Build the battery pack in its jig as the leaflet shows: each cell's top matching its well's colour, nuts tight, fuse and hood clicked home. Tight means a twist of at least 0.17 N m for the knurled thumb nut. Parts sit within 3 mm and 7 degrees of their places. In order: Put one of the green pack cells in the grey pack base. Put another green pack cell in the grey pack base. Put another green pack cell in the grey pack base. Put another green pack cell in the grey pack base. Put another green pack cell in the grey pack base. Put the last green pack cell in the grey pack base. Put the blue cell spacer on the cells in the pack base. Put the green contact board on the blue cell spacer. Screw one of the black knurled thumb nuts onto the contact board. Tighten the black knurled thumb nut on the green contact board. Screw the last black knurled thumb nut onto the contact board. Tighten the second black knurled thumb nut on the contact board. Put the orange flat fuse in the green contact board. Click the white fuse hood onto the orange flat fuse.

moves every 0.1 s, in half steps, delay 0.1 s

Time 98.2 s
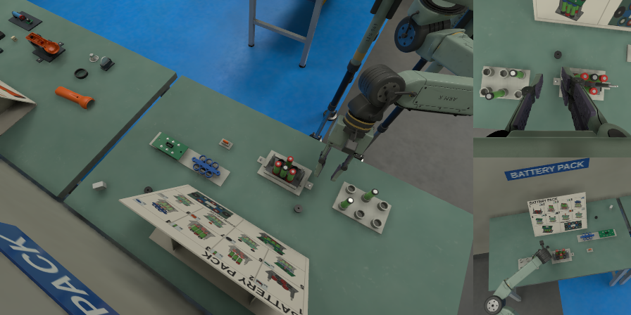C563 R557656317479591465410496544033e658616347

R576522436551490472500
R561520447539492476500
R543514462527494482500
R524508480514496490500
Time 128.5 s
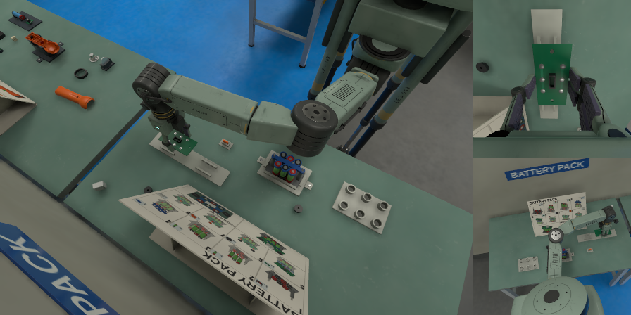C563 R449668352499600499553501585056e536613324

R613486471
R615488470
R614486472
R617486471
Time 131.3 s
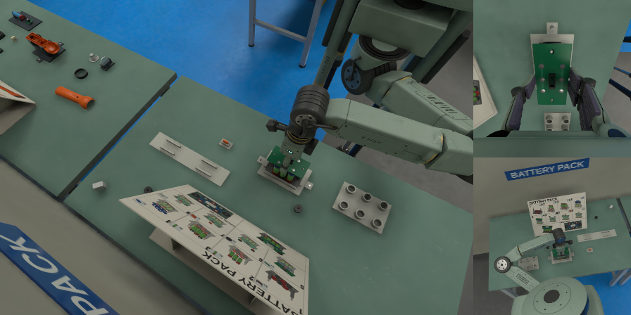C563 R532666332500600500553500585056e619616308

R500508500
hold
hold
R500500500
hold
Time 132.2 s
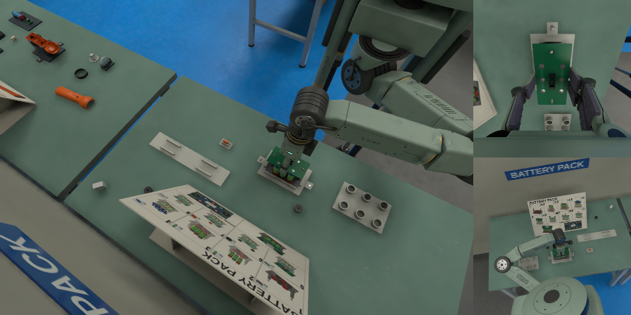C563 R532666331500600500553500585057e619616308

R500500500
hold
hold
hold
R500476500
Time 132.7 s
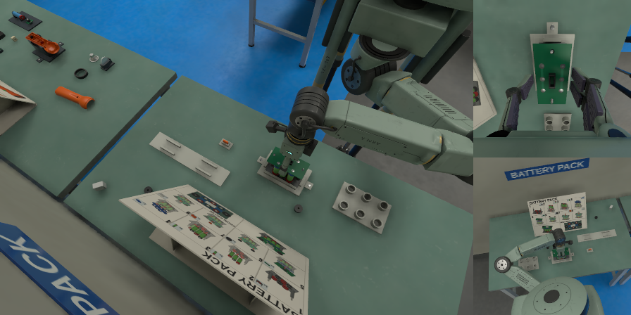C563 R532666331500600500553500585068e619616308

R501450496500498500474
R507436476500494500500
R511446459500484500500
R511468456500462500500
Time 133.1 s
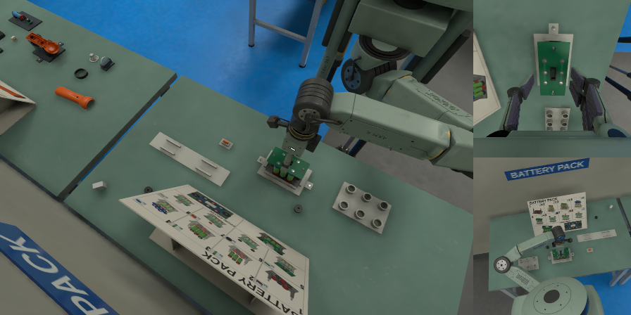C563 R532658330500600500551500586062e619613310

R507490466500442500500
R506502470500432500500
R508508471500432500500
R510512468500430500500
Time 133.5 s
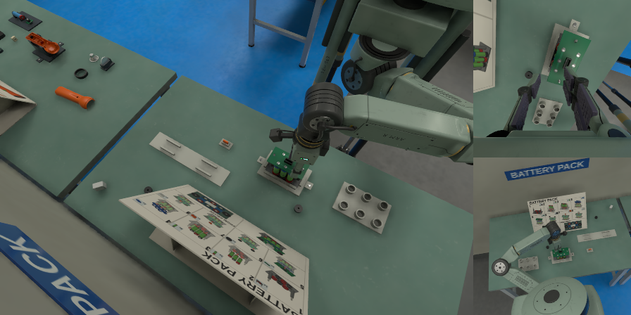C563 R534654322500600500518500598042e623608313

R508514467500430500500
R508514467500430500500e508512498
R507516468500430500500e508516496
R506516470500430500500e508502503
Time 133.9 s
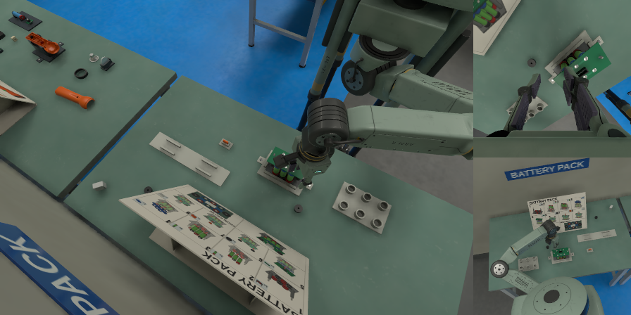C563 R536657315500600500468500595042e626605315

R507516473498430499500e508500503
R508516474498430499500e505516496
R506522470500432500500e507512497
R510542461500444500500e510512500
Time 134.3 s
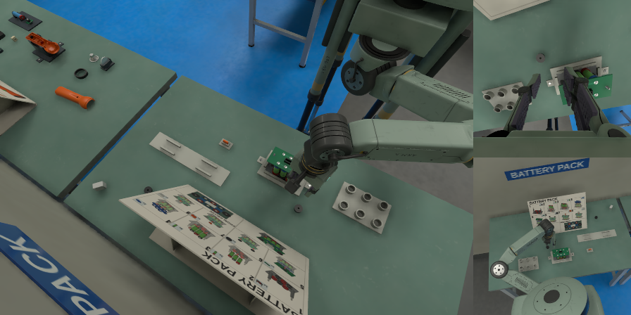C563 R537660310500600500427500568042e627607315

R511556456499460502500
R508560467499472502500
R504546483500482500500
R501526496498492499500
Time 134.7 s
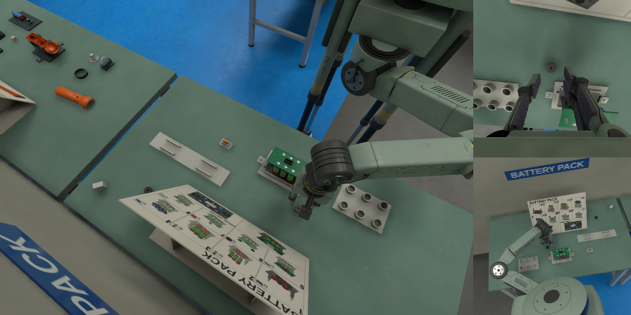C563 R539671302500600500409500541042e629611314

hold
hold
hold
R502522501502500501500
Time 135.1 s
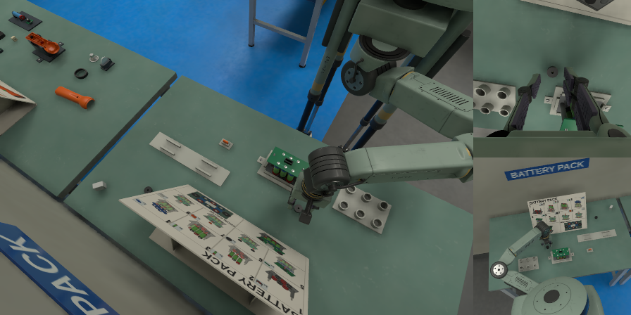C563 R539674301500600500407500537042e629612314

R502544501
R502554501
R499542502
R500524500
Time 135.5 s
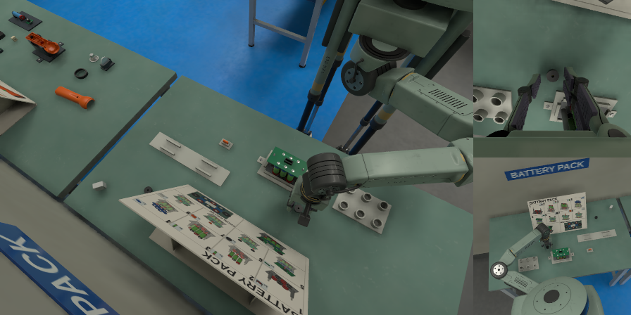C563 R540681301500600500407500537042e629615313

R500508500
hold
R500500500500500500460
R500500500500500500460
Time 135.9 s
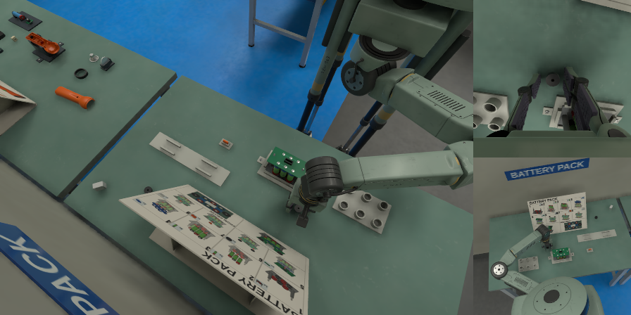C563 R540684301500600500407500537042e629616313

R500500500500500500460
R500500500500500500462
hold
hold
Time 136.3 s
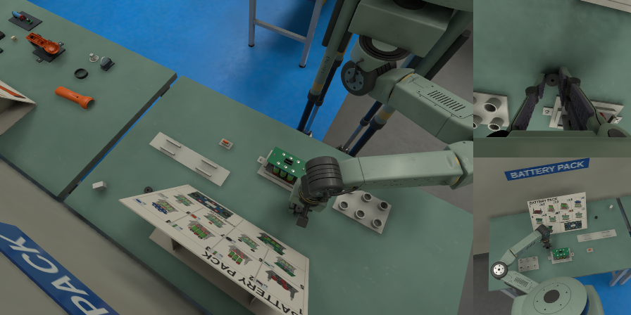C563 R540684301500600500407500537023e629616313

hold
hold
hold
hold
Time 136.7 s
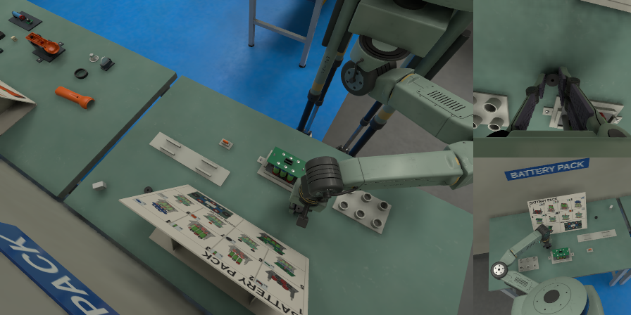C563 R540684301500600500407500537022e629616313

hold
hold
R500470500
R501440503
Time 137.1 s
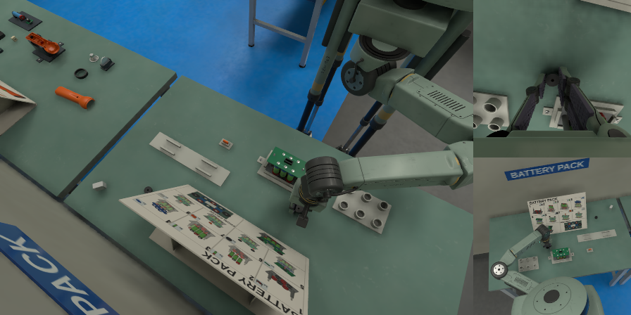C563 R540684301500600501407500537022e629616313

R501416516500502500500
R504408529500510500500
R502424536500534500500
R502448536501556498500
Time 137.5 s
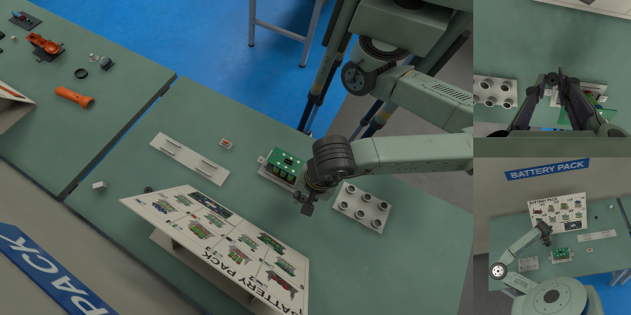C563 R540666305499600500409500542022e630609316

R504462537501570498500e499514494
R504464539501572498500
R505462545500572500500
R504464547500570500500
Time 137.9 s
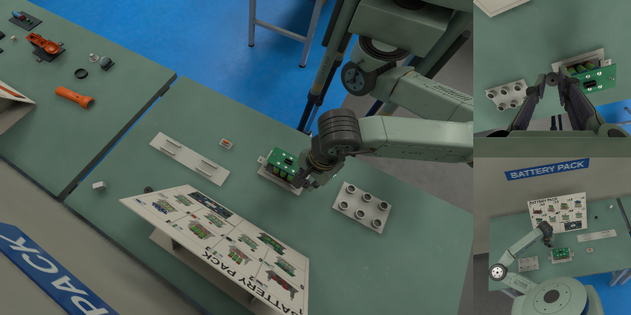C563 R541658313500600500439500580022e630610315

R505466549500570500500
R504470547501562498500
R504476537501550498500
R503484524501534498500e496492499
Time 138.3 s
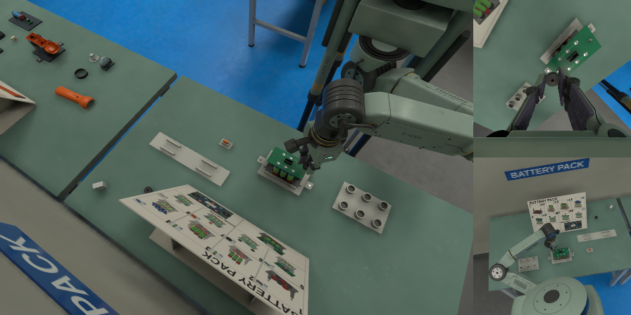C563 R542651323500600500483500599022e629612314

R501492513501518498500e501488503
R501496506e502490504
hold
hold
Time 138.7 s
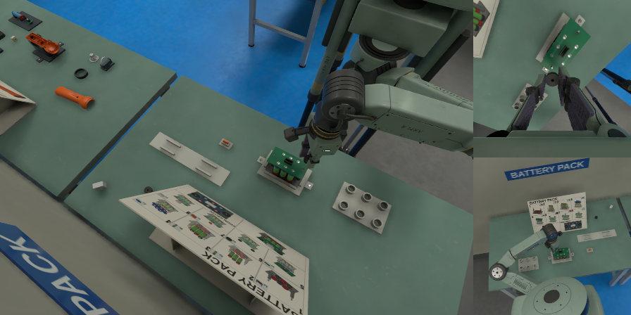C563 R542649325500600500494500600022e629610314

R498528499502500501500
R498556499
R498562499
R500550500
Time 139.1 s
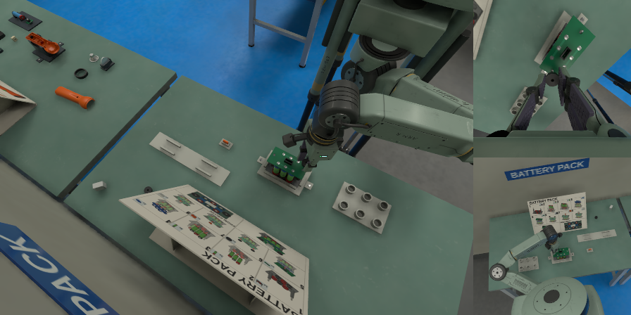C563 R542657325500600501494499600022e629613314

R500534500
R502526501
R500514500
hold
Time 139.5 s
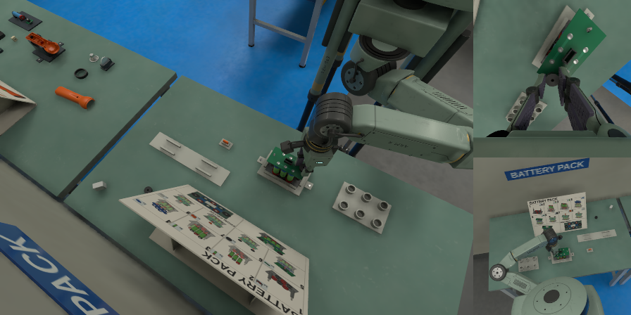C563 R542663325500600501494499600022e630617313

hold
R500502500499544502500e498512496
R500502500499590502500e497508498
R500502500500612500500e497496501
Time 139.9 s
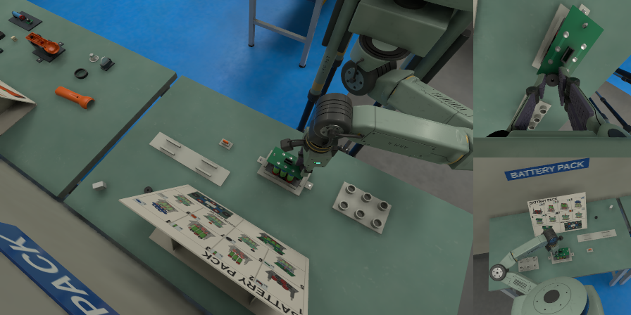C563 R542663325500600501514499599022e630618313

R498502499500612500500e497496501
R500502500500616500500e498500499
R500502500500614500500e497504498
R500502500499612502500e498494503
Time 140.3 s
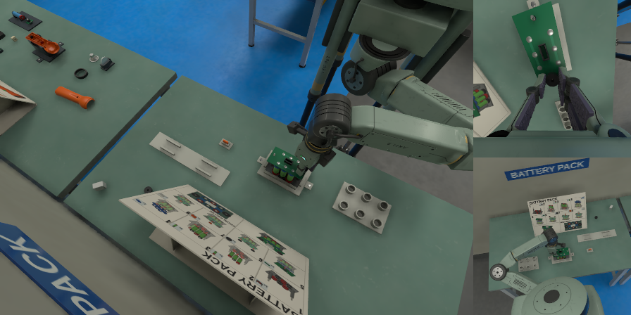C563 R542663325500600501581499559022e630618312

R500502500499616502500e498506499
R500502500500616500500e500498500
R500502500500614500500e498502499
R500502500500612500500e501494503
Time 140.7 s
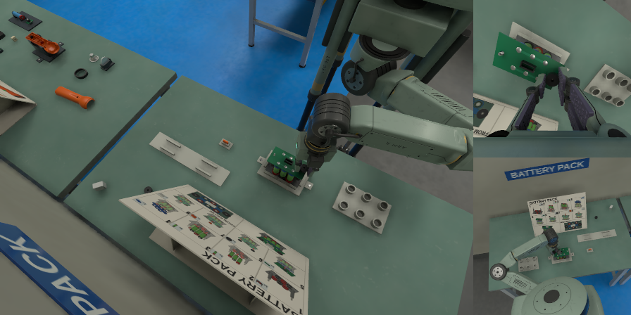C563 R542663325501600501598499481022e629618312

R500502500499614502500e500504500
R500502500499614502500e502502501
R500502500500612500500
R500502500500612500500e492536487
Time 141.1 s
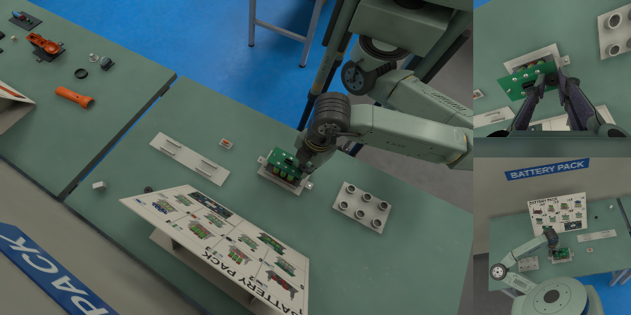C563 R542664325501600500554499416022e629617312

R500502500500598500510
R500502500500522500507
R500500500500434500500
R501498498500384500500
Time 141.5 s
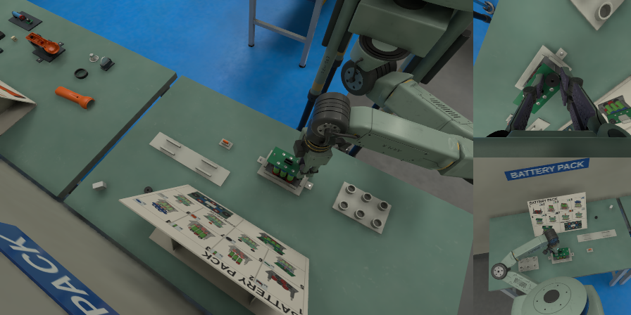C563 R541664325501600500520500402029e628623310

R501500498500376500500e515438525
R501500498500374500500
R500498500500372500500
R500498500499374502500e506470516
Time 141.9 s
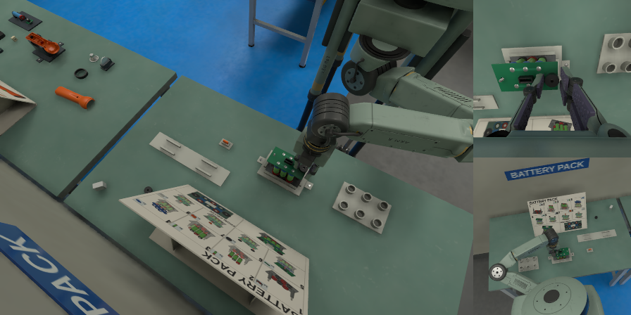C563 R542664325501600500588499453029e630611315

R500500500499374502500e505498503
R501500498501376503500e507500505
R501500498502372501500e503500502
R500500500500376500500e501502498
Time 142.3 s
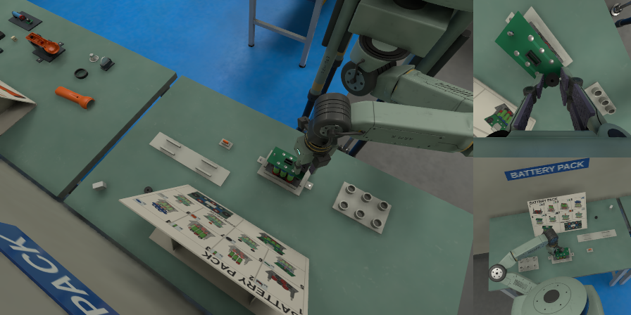C563 R542664325500600500592500539029e631607317

R500500500500374500500e501504498
R500500500500374500500e501506498
R500500500500384500486
R500500500500424500500e504486508
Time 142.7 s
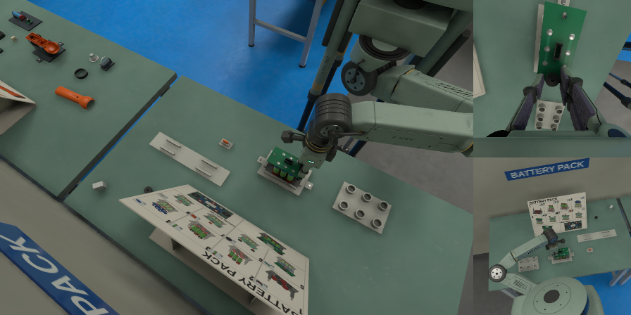C563 R542664325500600501528499596029e632608317

R500500500500468500500
R500500500
hold
R500500500500500500500
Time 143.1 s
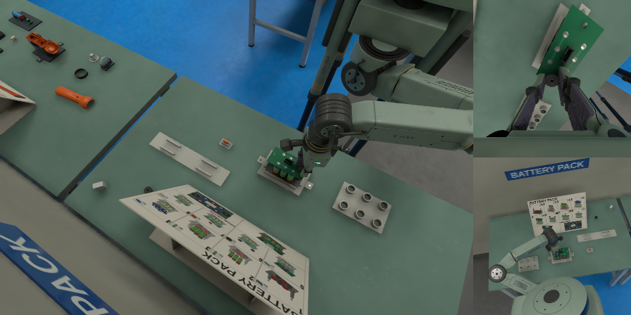C563 R542664325500600501505499600023e632606318

hold
R500500500500500500490
R500500500500508500500
R500500500500550500500
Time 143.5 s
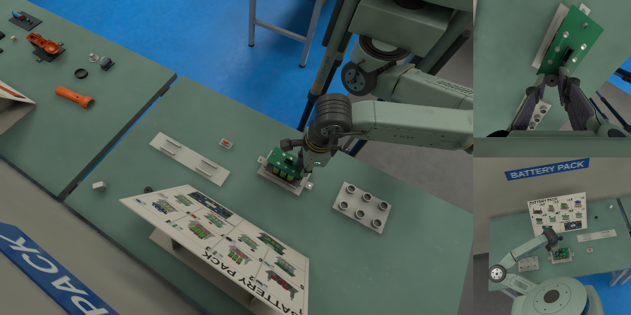C563 R542664325500600501505499600022e632606318

R498500499500596500500
R498500499500620500500
R498500499500624500500
R500500500500624500500e494526488
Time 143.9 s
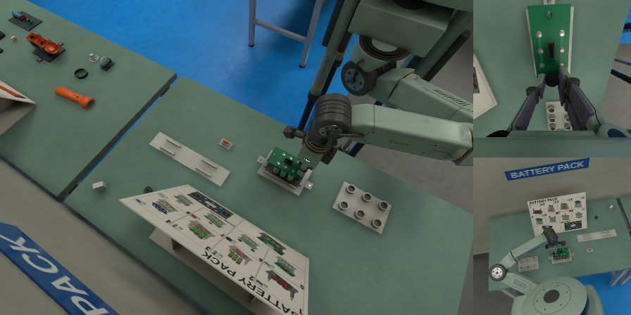C563 R542664325500600501565499576022e631614314

R500500500500626500500e498508496
R500500500500624500500e497496501
R500500500500624500500e499496502
R499500502500624500500e497502498
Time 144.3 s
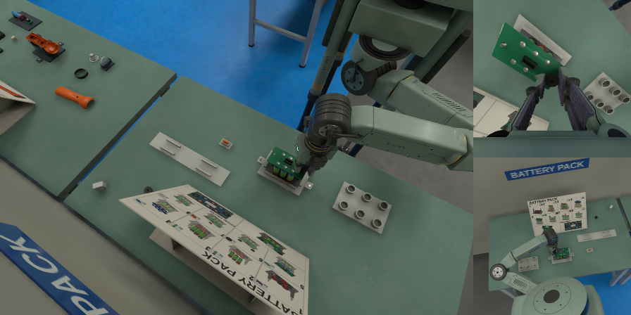C563 R542664325500600501600500498022e630618312

R499500502498628499500e500496500
R500500500500626500500e498502499
R500500500500624500500e502498501
R500500500500626500500
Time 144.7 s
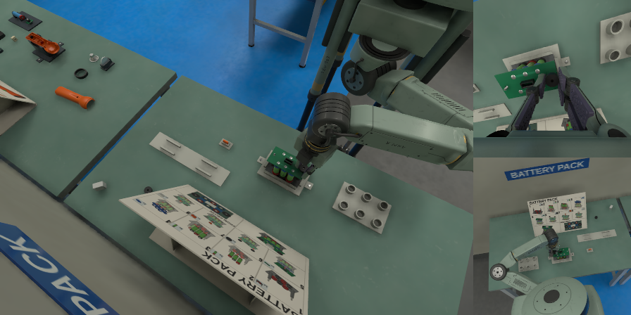C563 R542664325500600500561500420022e629618312

R500500500500618500500e492536487
R502500501500578500500
hold
hold
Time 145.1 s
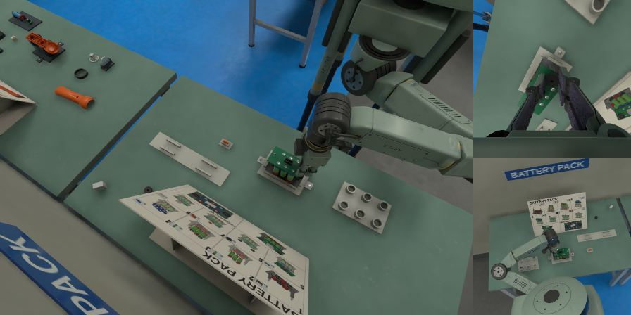C563 R542664325500600500497500400022e628623310

R500500500500500500500
R500500500500492500510
R500500500500450500507
R500500500500406500500
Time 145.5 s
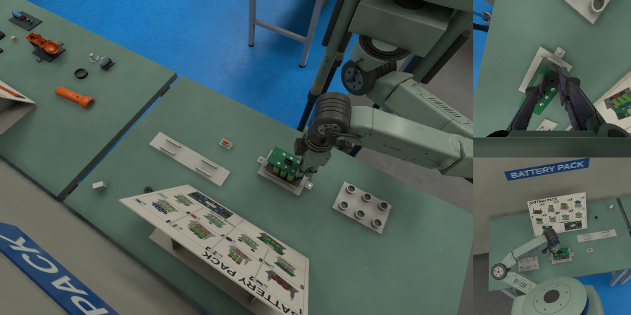C563 R542664325500600500502500400025e628623310

R500500500500382500500e513440524
R500500500500376500500
R501498498500372500500
R501498498502374501500e506468516
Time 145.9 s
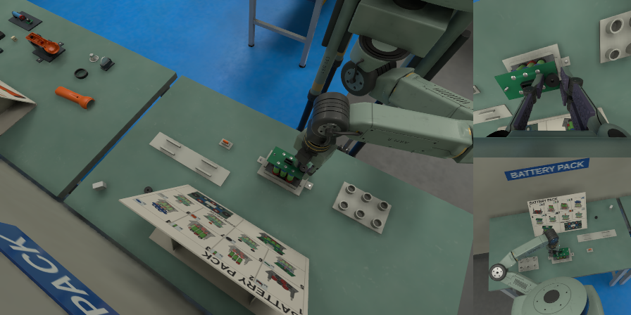C563 R542664325501600500576499435029e630612314

R498500499502374501500e505478511
R498500499500374500500e504496501
R501500498500376500500e502510497
R500500500499374502500e503502502
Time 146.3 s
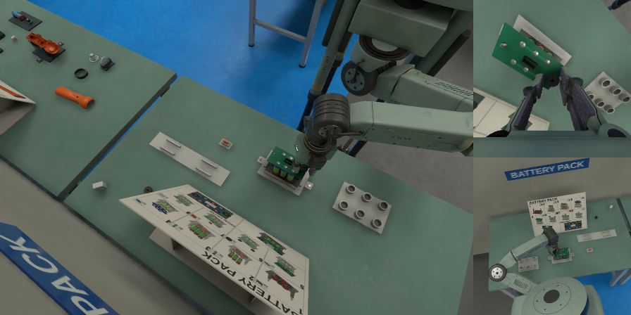C563 R542664325501600500598499518029e631607317

R501500498500374500500e503498502
R502498501500374500500e503504499
R500500500500374500500e503496502
R500502500500382500486e503504499
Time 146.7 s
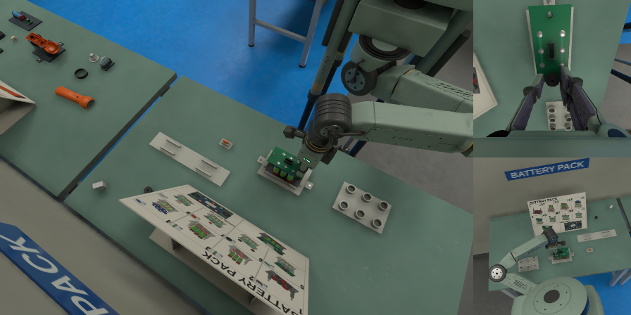C563 R542664325500600501547499588029e632608317

R500500500500426500500e501510496
R500500500500470500500
R500500500500494500500
hold
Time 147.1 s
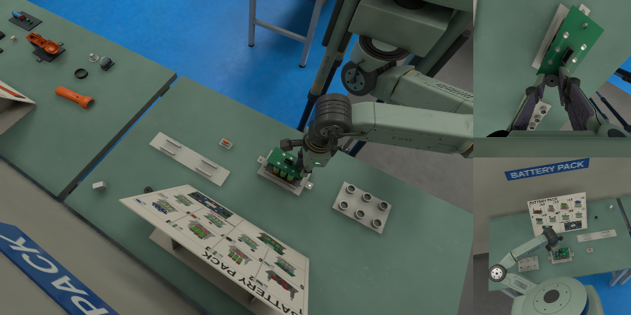C563 R542664325500600501504499600023e632609317

hold
hold
R501500498500500500490
R501500498500508500500
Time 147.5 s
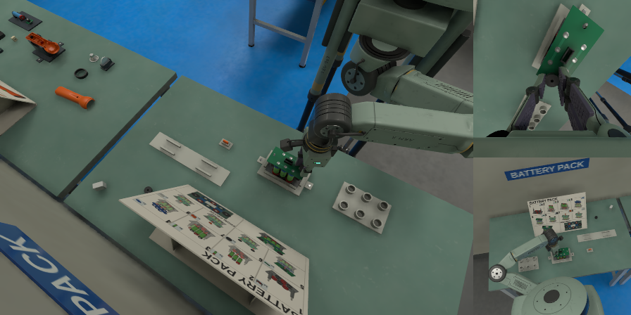C563 R542664325500600501504499600022e632608317

R501500498500550500500
R500500500500596500500
R500500500500622500500
R500500500500626500500e490532486
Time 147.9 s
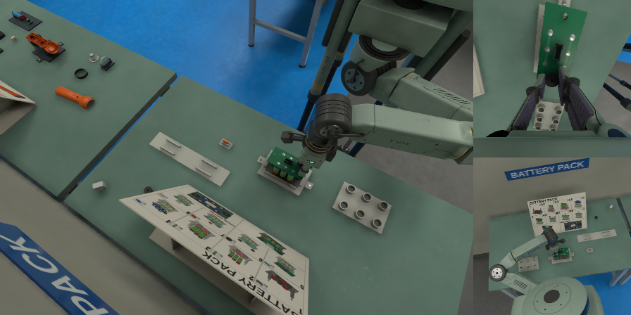C563 R542664325500600501546499589022e631613314

R500500500500626500500e493516493
R500500500500626500500e496498499
R498500499498628499500e497498498
R500500500498626499500e497500498
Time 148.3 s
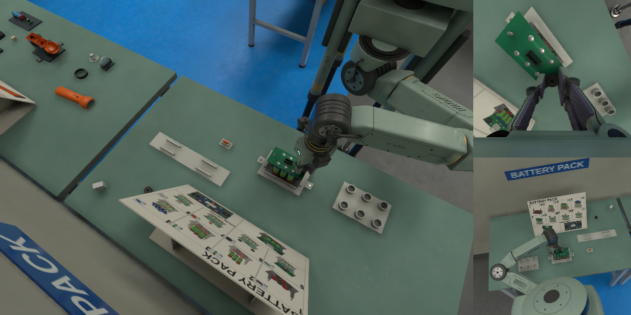C563 R542664325500600501598500519022e630618312

R500500500498626499500e500496500
R500500500500628500500e498502499
R500500500500626500500e499496502
R500500500498626499500e496510495
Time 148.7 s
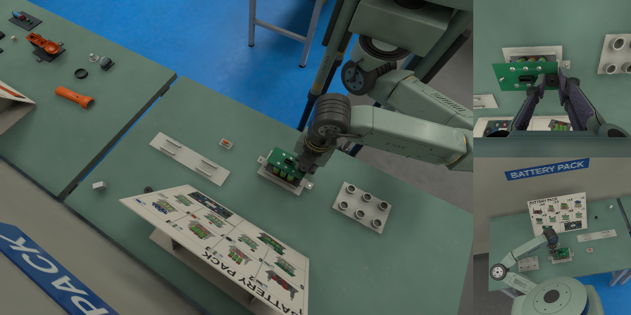C563 R542664325501600500576500435022e630618312

R500500500500626500500
R500500500500608500510
R500500500500524500507
R499500502497436501500e506464512
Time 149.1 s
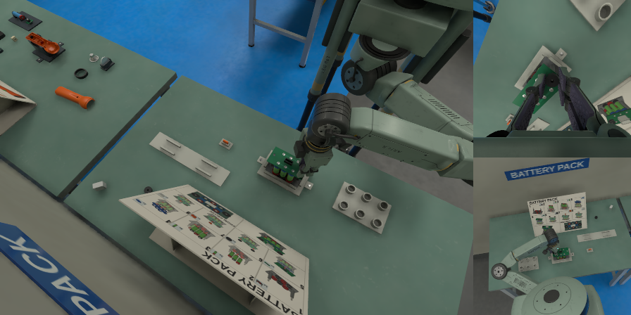C563 R542664325500600500508500400025e628624310

R500500500500386500500
R500500500500376500500
R501500498502374501500e512438528
R500500500500374500500
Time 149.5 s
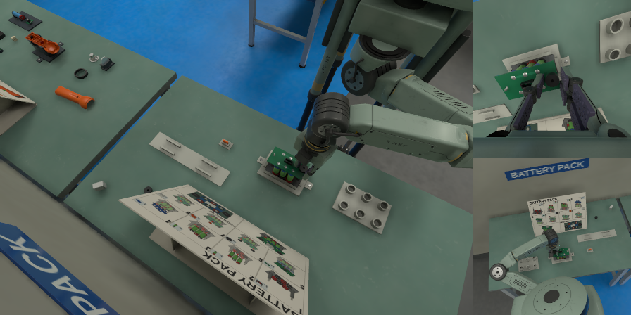C563 R542664325501600500575499434029e630616313

R501498498500372500500e509468516
R500498500501376503500e503492507
R501500498501376503500e505500503
R500500500500374500500e499506497
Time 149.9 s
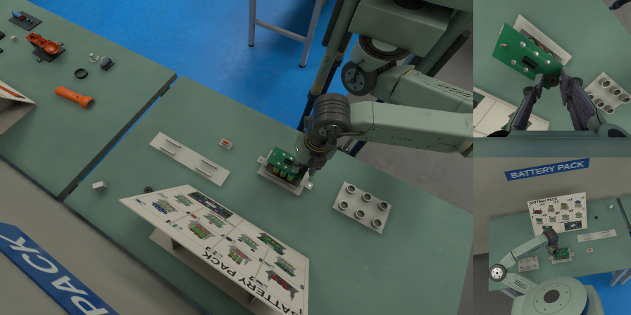C563 R542664325500600500598500519029e631608317

R500500500500376500500e502498501
R500500500500374500500e503498502
R503500499500372500500e504504501
R500500500502384501486e503500502
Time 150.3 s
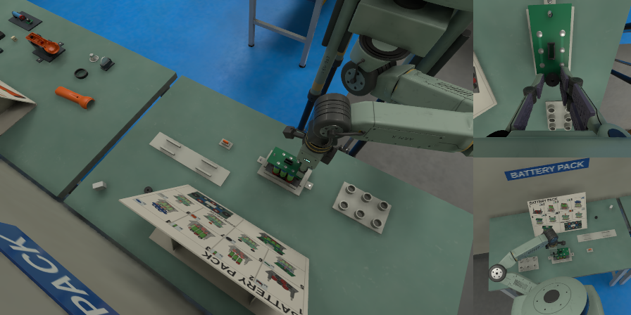C563 R542664325500600500548499588029e632607317

R500500500500424500500
R500500500500468500500
hold
hold
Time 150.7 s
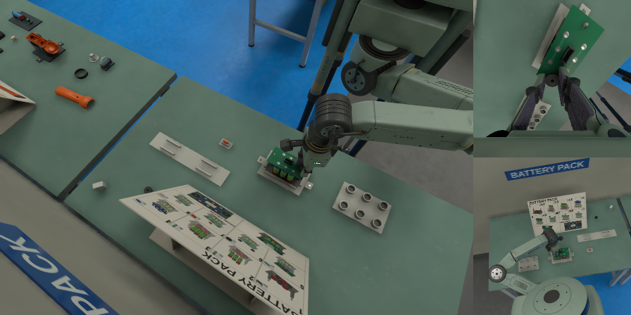C563 R542664325500600501504499600022e632606318

R500500500
R500500500500502500490
hold
R500500500500508500500
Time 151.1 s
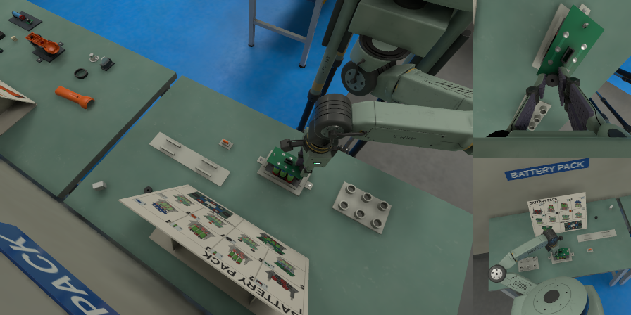C563 R542664325500600501505499600022e632606318

R500500500500548500500
R500500500500594500500
R500500500500620500500
R500500500500626500500e487552476
